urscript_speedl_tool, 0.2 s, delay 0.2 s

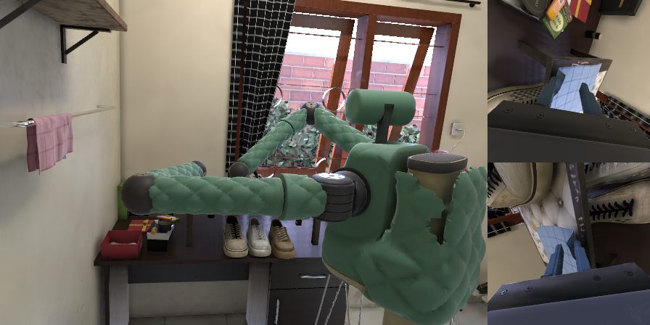R -23 466 1587, -11 71 70, 11 71 -70, 22. L -207 466 1558, -11 71 70, -11 -71 70, 44. Base. Camera 1457, 1 19 98, 100 -6 0

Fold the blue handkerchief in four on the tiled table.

speedl(in_tool([-0.002, 0.027, 0.000, 0.00, 0.00, 0.00]), a=5) # right
rq_move(255) # right
speedl(in_tool([0.004, -0.028, 0.000, 0.00, -0.01, -0.01]), a=5) # left
rq_move(255) # left
set_base([0.000, 0.000, 0.00])
